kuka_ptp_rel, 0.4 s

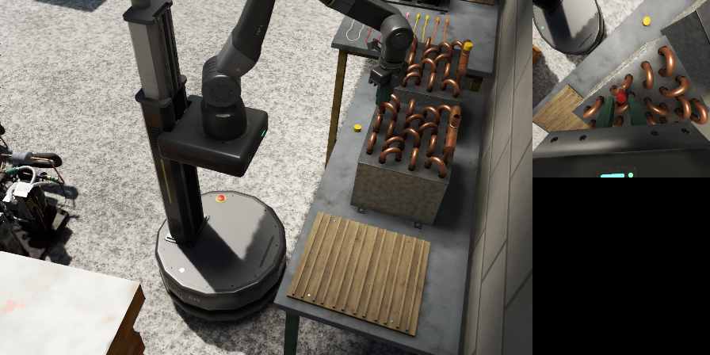R joints -23 32 85 0 63 58, 534 129 300, 0 0 -100, 57 82 0, 23. Torso joints 491. Base. Camera 602 -1128 1254, -23 64 -73, 94 33 0

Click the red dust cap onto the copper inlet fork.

PTP_REL {A1 -0.02, A2 0.45, A3 0.33, A4 0.00, A5 -0.79, A6 0.02}
GRIP(31.0)
